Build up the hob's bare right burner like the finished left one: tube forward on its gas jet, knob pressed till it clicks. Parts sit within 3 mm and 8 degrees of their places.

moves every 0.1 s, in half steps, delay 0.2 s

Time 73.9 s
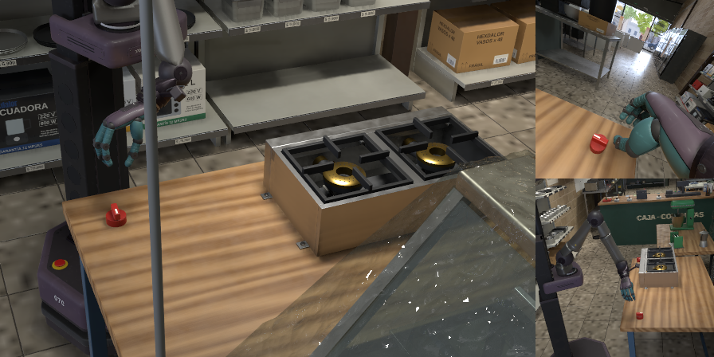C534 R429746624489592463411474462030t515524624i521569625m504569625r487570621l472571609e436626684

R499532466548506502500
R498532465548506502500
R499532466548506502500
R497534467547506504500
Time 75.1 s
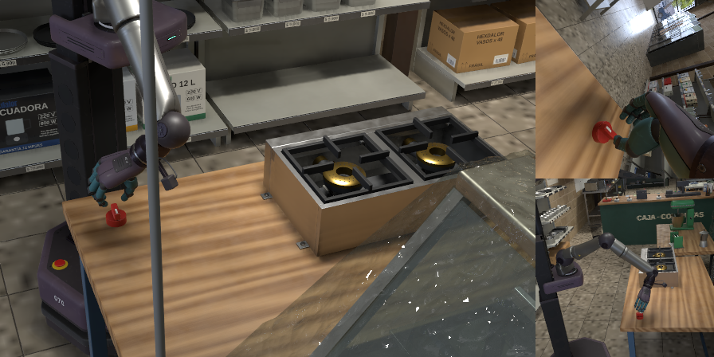C534 R428762611484591538407500462030t515524624i521569625m504569625r487570621l472571609e427654662

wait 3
R501498503
hold
hold
R500510509500504500500
R500520513500508500500
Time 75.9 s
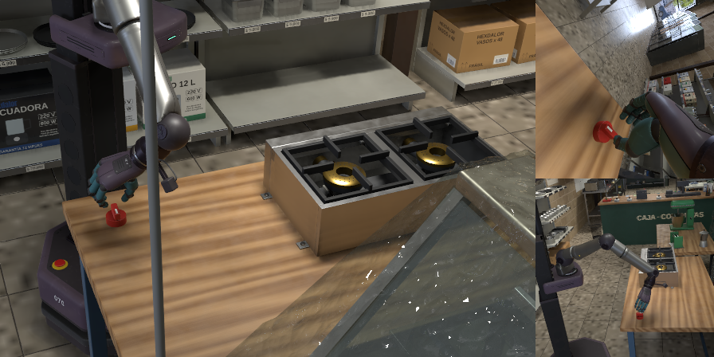C534 R428762611484591539407500462030t515524624i521569625m504569625r487570621l472571609e427656662

R499530515
R497534514
R495536513
R495534513
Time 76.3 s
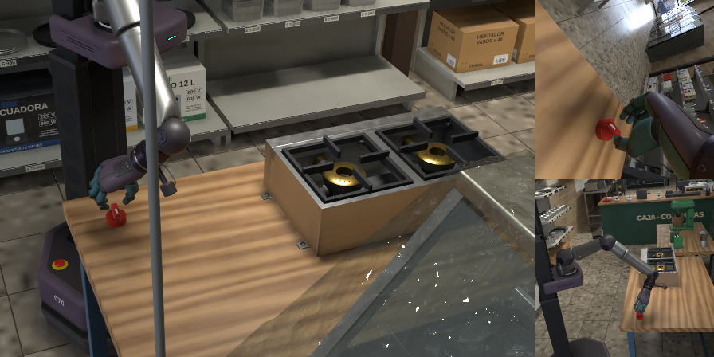C534 R429766613485591540406500465030t515524624i521569625m504569625r487570621l472571609e428657661

hold
R497512505
hold
R499500502t500505500i500496500m500496500r500495500l500495500
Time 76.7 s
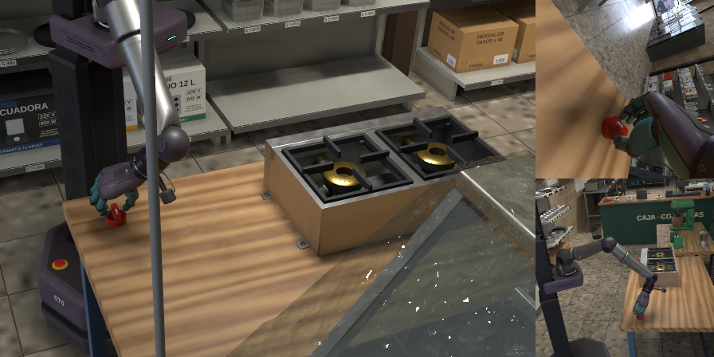C534 R428771614485591540406500466030t515524624i521569625m504569625r487570621l472571609e428660660

hold
Rt500505500i500496500m500496500l501495500
Rt500505500i500496500m500496500r500495500l501494500
Ri500496500m500496500l500495500
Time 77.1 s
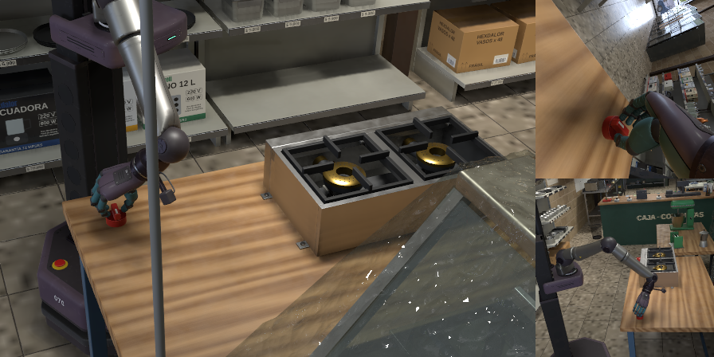C534 R428771614485591540406500466023t515528624i521566625m504566625r487566621l472567609e428661660

Rt500504500i500496500m500496500r500495500l500495500
Rt500504500i500495500m500496500r500495500l500495500
Rt500504500i500495500m500496500r500495500l500495500
Rt500499500i500497500m500498500r500495500l500495500
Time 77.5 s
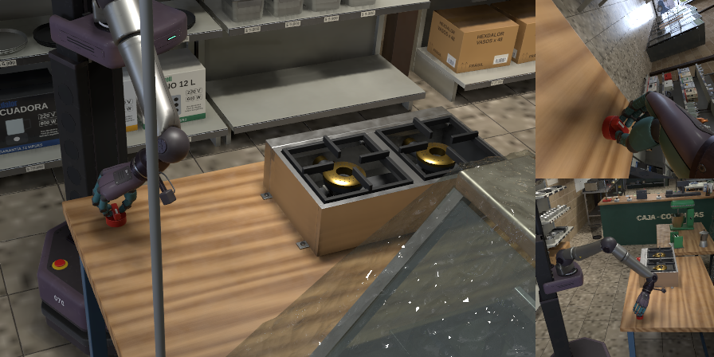C534 R428771614485591540406500466013t515533624i521561625m504561625r487560621l472561609e428661660

Rt500505498i500499499m500500499r500498500l500499500
Rt501510497i500497498m500499499
Rt501514496i499496498
Rt501511497i499494498m501497499
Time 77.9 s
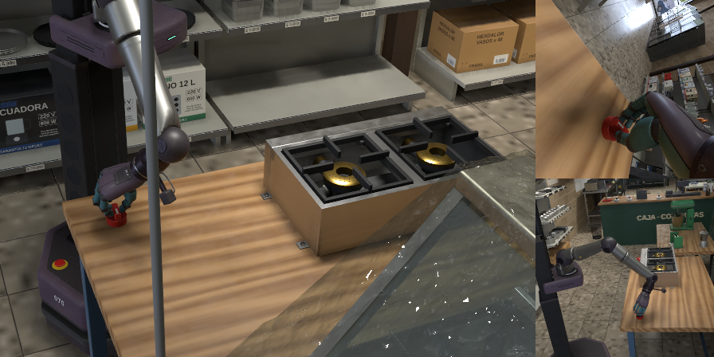C534 R428771614485591540406500466011t515534624i521560625m504560625r487556621l472556609e428661660

Rr500499500
Ri500493498
Rm500496499
hold
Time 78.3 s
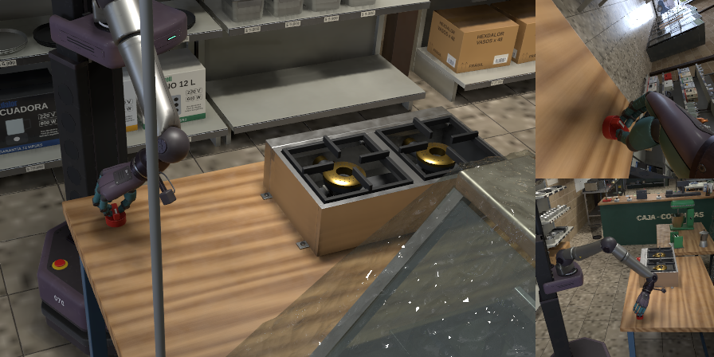C534 R428771614485591540406500466010t516536624i521561625m504561625r487555622l472557609e428661660

hold
R501484503
R502466505
R512440513495500497500
R523422525489500495500
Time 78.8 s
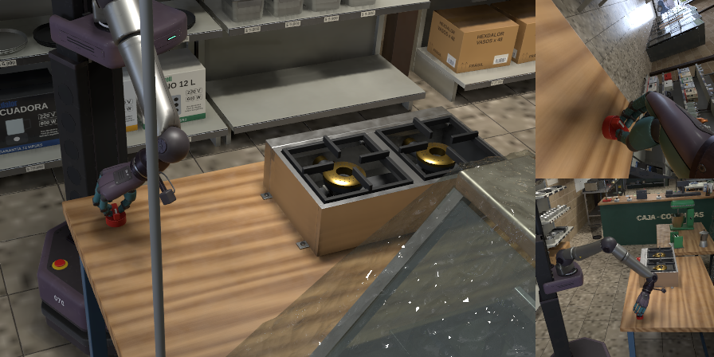C534 R428771614485591540406500466010t516536624i521560625m504560625r487555621l472557609e428660660

R550416543478500491500
R573426564468498488500
R591448581463498485500
R598468589459498483500
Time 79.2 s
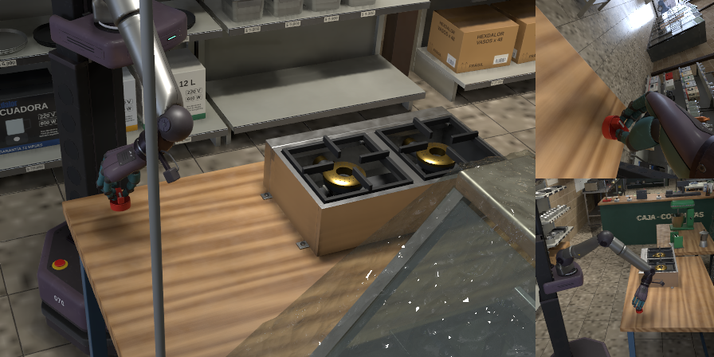C534 R432760617488593534406500466010t516536624i521560625m504560625r487555621l472557609e427649665

R601484592458498481500
R601494592458498481500
R601500592458500481500
R601502592456500480500
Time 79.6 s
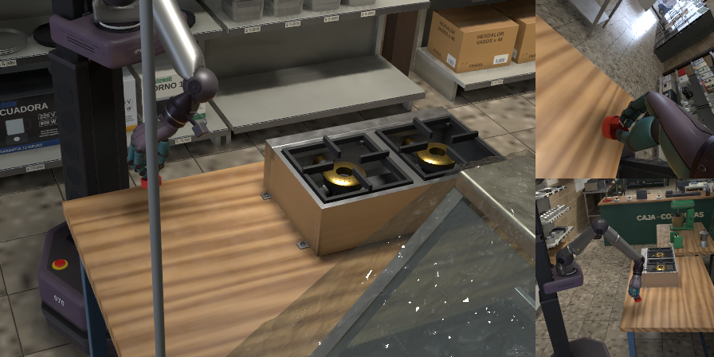C534 R448753630496599511407500464010t516536624i521560625m504560625r487555621l472557609e432634675

R602502590456498480500
R602504590456498480500
R602504590458498481500
R601506592457500483500
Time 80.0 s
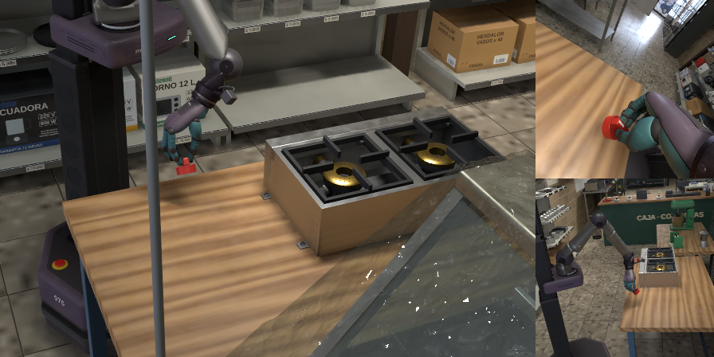C534 R467753644507599485407501463010t516536624i521560625m504560625r487555621l472557609e444629684

R602506590455500482500
R600506590456498480500
R601506588456498480500
R601506588456498480500
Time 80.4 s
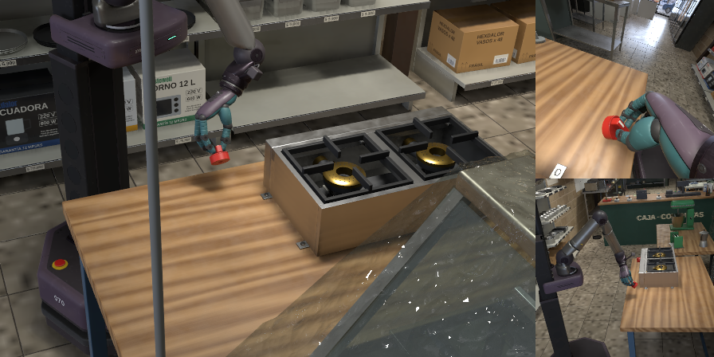C534 R485754658517591461408501462010t516536624i521560625m504560625r487555621l472557609e460631694

R601508588455498482500
R601508588455498482500
R601508588456498480500
R600510585456498480500
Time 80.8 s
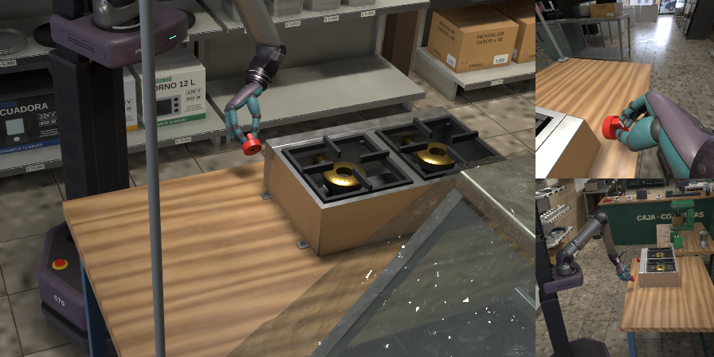C534 R503755672527575440408501460010t516536624i521560625m504560625r487555621l472557609e477639706

R598518573458498481500
R590528553463498484500
R570536522472498488500
R548538498
